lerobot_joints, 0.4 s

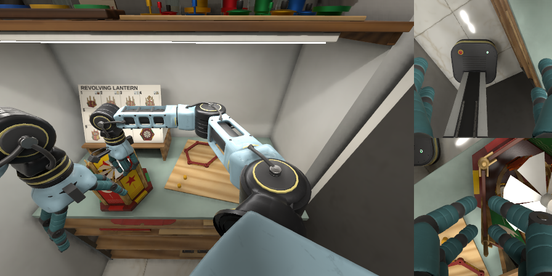R joints 83 46 -81 83 -93 90 -143, 549 -240 1005, 2 8 -100, 100 0 2, 11, tips 19 -14 131, 19 13 131, -19 14 131, -19 -14 131. L joints 100 2 -82 84 -81 99 -6, 403 -80 1114, 0 0 -100, 0 -100 0, 112, tips 19 66 131, 19 -66 131, -19 -66 131, -19 66 131. Torso joints 747. Base. Head -60 39. Camera 98 -76 1458, 39 -67 -63, -86 -50 0
{"right_j1.pos": 82.7, "right_j2.pos": 45.7, "right_j3.pos": -81.1, "right_j4.pos": 82.7, "right_j5.pos": -92.8, "right_j6.pos": 89.6, "right_j7.pos": -143.5, "right_grip.pos": 10, "right_thumb_x.pos": 18.5, "right_thumb_y.pos": -13.7, "right_thumb_z.pos": 131.1, "right_index_x.pos": 18.6, "right_index_y.pos": 13.3, "right_index_z.pos": 131.0, "right_middle_x.pos": -18.6, "right_middle_y.pos": 13.6, "right_middle_z.pos": 130.9, "right_ring_x.pos": -18.6, "right_ring_y.pos": -14.0, "right_ring_z.pos": 131.2, "left_j1.pos": 99.8, "left_j2.pos": 1.7, "left_j3.pos": -82.5, "left_j4.pos": 84.3, "left_j5.pos": -80.9, "left_j6.pos": 98.7, "left_j7.pos": -6.0, "left_grip.pos": 100, "left_thumb_x.pos": 18.6, "left_thumb_y.pos": 66.1, "left_thumb_z.pos": 131.0, "left_index_x.pos": 18.6, "left_index_y.pos": -66.1, "left_index_z.pos": 131.0, "left_middle_x.pos": -18.6, "left_middle_y.pos": -66.1, "left_middle_z.pos": 131.0, "left_ring_x.pos": -18.6, "left_ring_y.pos": 66.1, "left_ring_z.pos": 131.0, "t1.pos": 747.3, "forward.pos": 0.0, "left.pos": 0.0, "turn_left.pos": 0.0, "pan.pos": -59.8, "tilt.pos": 39.2}

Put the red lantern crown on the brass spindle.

{"right_j1.pos": 83.7, "right_j2.pos": 58.5, "right_j3.pos": -79.0, "right_j4.pos": 90.3, "right_j5.pos": -91.0, "right_j6.pos": 92.8, "right_j7.pos": -131.5, "right_grip.pos": 29, "right_thumb_x.pos": 18.5, "right_thumb_y.pos": -24.5, "right_thumb_z.pos": 131.0, "right_index_x.pos": 18.6, "right_index_y.pos": 24.2, "right_index_z.pos": 130.9, "right_middle_x.pos": -18.6, "right_middle_y.pos": 24.4, "right_middle_z.pos": 130.9, "right_ring_x.pos": -18.6, "right_ring_y.pos": -23.7, "right_ring_z.pos": 131.0, "left_j1.pos": 99.8, "left_j2.pos": 1.6, "left_j3.pos": -82.5, "left_j4.pos": 84.2, "left_j5.pos": -81.0, "left_j6.pos": 98.7, "left_j7.pos": -6.1, "left_grip.pos": 100, "left_thumb_x.pos": 18.6, "left_thumb_y.pos": 66.1, "left_thumb_z.pos": 131.0, "left_index_x.pos": 18.6, "left_index_y.pos": -66.1, "left_index_z.pos": 131.0, "left_middle_x.pos": -18.6, "left_middle_y.pos": -66.1, "left_middle_z.pos": 131.0, "left_ring_x.pos": -18.6, "left_ring_y.pos": 66.2, "left_ring_z.pos": 131.0, "t1.pos": 747.3, "forward.pos": 0.1, "left.pos": 0.2, "turn_left.pos": 0.0, "pan.pos": -59.6, "tilt.pos": 39.2}
